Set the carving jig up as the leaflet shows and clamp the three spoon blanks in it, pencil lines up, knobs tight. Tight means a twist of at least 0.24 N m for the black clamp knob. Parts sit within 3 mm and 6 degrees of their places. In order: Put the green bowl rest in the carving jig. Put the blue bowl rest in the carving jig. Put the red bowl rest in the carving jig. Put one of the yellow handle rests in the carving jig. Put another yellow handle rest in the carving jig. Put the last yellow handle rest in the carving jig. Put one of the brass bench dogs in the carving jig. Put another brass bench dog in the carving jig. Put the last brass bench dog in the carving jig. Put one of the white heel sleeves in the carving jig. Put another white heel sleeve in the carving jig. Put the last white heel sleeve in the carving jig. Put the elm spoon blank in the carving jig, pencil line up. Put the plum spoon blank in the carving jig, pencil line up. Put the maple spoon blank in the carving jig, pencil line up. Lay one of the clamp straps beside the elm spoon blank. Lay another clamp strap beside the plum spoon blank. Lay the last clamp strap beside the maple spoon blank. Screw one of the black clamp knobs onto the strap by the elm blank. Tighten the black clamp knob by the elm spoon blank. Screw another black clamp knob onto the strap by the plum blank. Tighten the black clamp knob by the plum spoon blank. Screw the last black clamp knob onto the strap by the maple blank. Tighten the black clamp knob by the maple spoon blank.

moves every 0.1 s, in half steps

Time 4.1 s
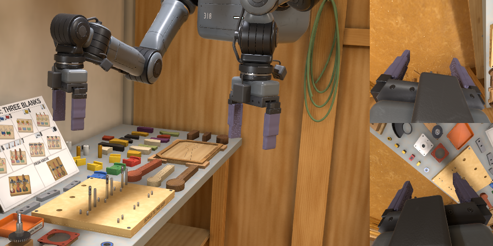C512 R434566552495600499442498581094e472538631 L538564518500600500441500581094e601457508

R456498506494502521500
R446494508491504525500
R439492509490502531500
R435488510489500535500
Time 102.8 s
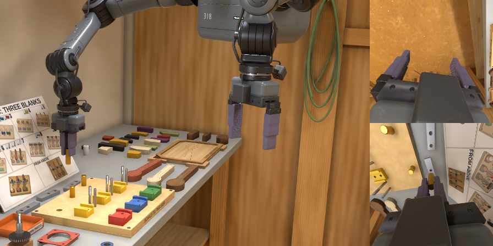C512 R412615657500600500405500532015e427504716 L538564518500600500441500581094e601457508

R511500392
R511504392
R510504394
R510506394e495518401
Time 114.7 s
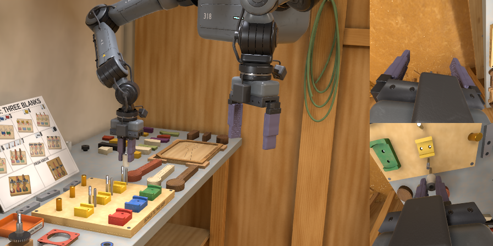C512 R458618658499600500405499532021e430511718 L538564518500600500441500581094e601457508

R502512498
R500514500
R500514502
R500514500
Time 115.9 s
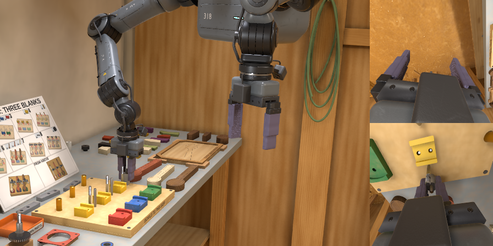C512 R459634658499600500405499532021e432519715 L538564518500600500441500581094e601457508

R498506500
hold
hold
R500502500500500500515
R500502500500500500507
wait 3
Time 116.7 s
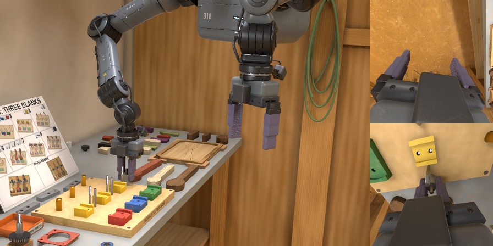C512 R459634658499600500405500532028e433519715 L538564518500600500441500581094e601458508

hold
R500488500
R500468500
R497444504500502500500e489468514
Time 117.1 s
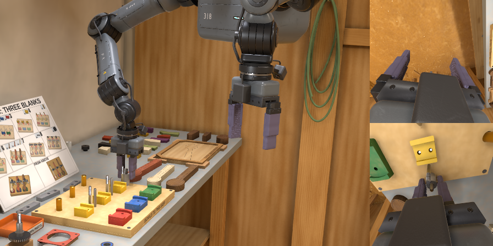C512 R459631658499600500405500532028e432518716 L538564518500600500441500581094e601458508

R494424509500506500500
R480426531498514502500
R459452563493526503500
R446476587491534504510
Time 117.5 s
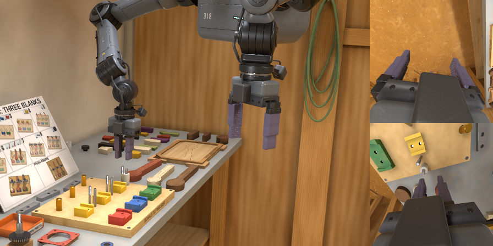C512 R454617665498600497410499543028e433506728 L538564518500600500441500581094e601458508

R441486592491538504500
R442492590491538506500
R439494592491536506500
R441496594491536506500
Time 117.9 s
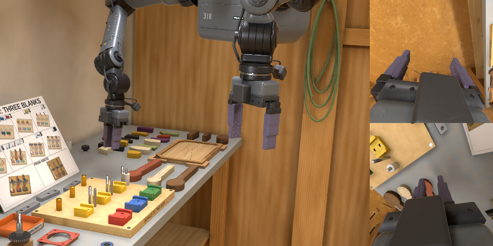C512 R443615683493599492423500564029e444492746 L538564518500600500441500581094e601458508

R439496594492536509500
R441498592494536509500
R439500594494536509500
R439502594494536509500
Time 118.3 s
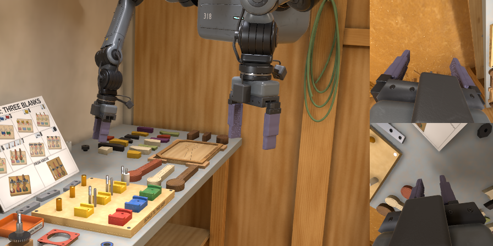C512 R428614706483598490447500585038e452482754 L538564518500600500441500581094e601458508

R441502594494536509500
R441502594496536509500
R438502596496538511500
R438504596496538511500
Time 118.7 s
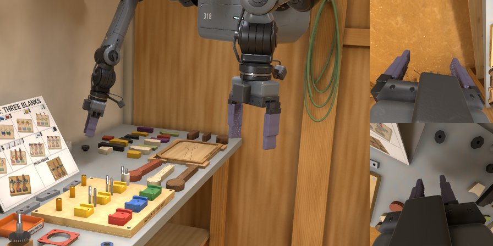C512 R414615727474596492472500596038e455479756 L538564518500600500441500581094e601458508

R443506595498536510500
R441508594500536510500
R440508596500536510500
R440510596500536512500
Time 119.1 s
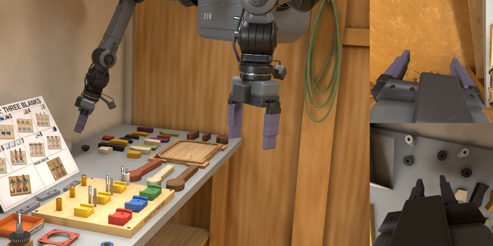C512 R401616749465594500500500600038e453481755 L538564518500600500441500581094e601458508

R440514596502536513500
R446518591502536511500
R451522582502532509500
R466526561503524507500
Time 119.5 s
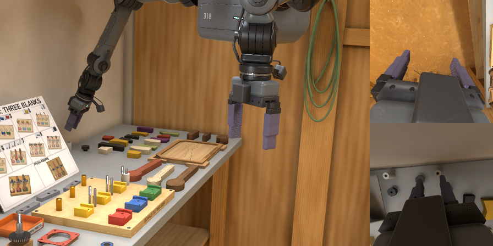C512 R389620769460591510526501597038e449489751 L538564518500600500441500581094e601457508

R482528529503514505500e478534475
R494524509502506502500e485522481
R494510499
hold
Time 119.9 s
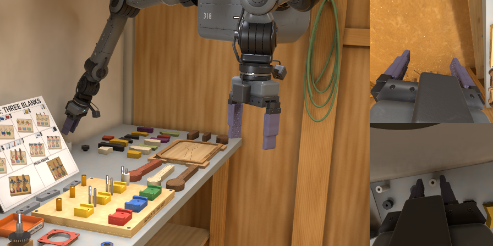C512 R387625773458590514532500595038e446495748 L538564518500600500441500581094e601457508

hold
hold
R498516498
R499534496
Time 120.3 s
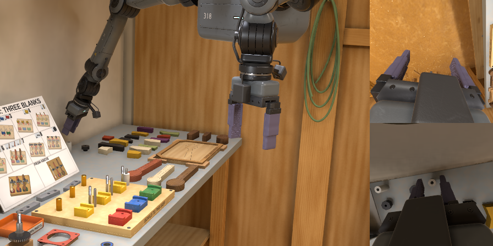C512 R387625773458590514532500595038e446496747 L538564518500600500441500581094e601457508

R502550492
R501554496
R500546498
R500530500
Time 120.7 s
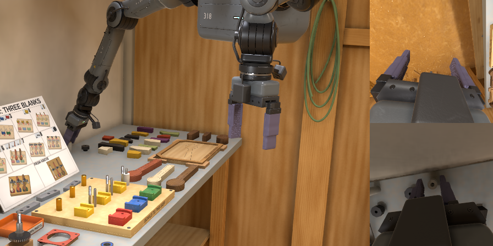C512 R387637772458590514532501595038e444507741 L538564518500600500441500581094e601457508

R500512502
hold
R500500500
R500500498500500500462
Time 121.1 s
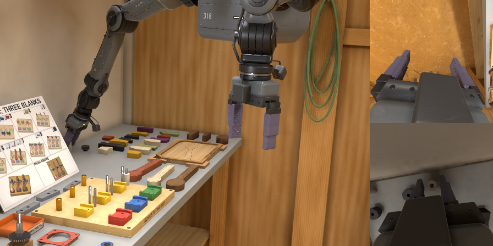C512 R387638772458590514532500595038e444509740 L538564518500600500441500581094e601457508

hold
hold
hold
hold
